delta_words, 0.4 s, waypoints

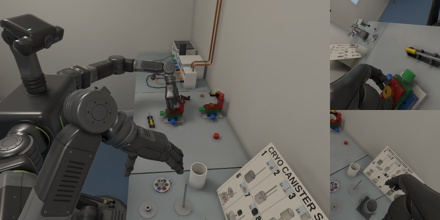R -25 388 319, 0 100 0, 96 0 27, 96, tips 15 -12 123, 21 106 124, 4 106 125, -13 107 122, -28 104 102. L 54 663 984, 25 97 -3, 12 0 99, 23, tips 16 -29 124, 23 -68 125, 6 -67 125, -9 -40 58, -21 -40 53. Base. Camera 746, 1 57 82, 100 -2 0

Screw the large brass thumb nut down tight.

R right 1 up 1 tipaway 0 L right 2 cw 42 open 1t500501500i500500500m500500500r500499499l501500500 B500500500
